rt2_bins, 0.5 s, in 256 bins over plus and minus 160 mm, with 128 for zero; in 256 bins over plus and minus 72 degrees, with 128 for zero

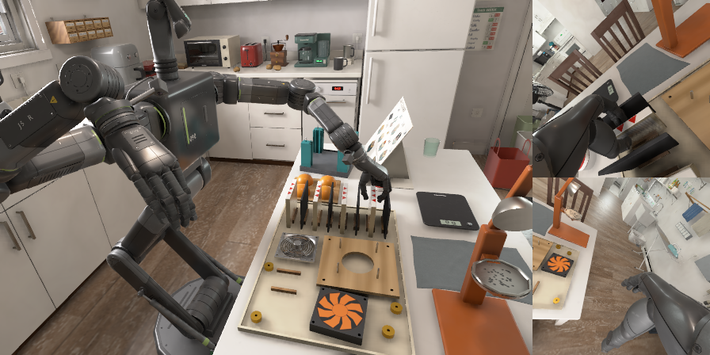R 276 -457 1159, 0 0 -100, 94 -35 0, 96, tips 15 -12 123, 21 106 124, 4 106 125, -13 107 122, -28 104 102. L 607 124 872, 0 0 -100, -100 -6 0, 26, tips 15 -26 124, 24 -67 125, 6 -68 125, -10 -40 66, -22 -40 59. Base. Camera 600 -840 1452, -31 83 -47, 95 32 -6

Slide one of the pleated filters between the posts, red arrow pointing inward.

0 128 128 128 128 128 128 0 128 128 128 128 128 128 128 128 128 128 128 128 128 128 128 128 128 128 128 128 128 255 128 121 128 128 136 128 128 137 128 128 128 128 128 128 128 128 128 128
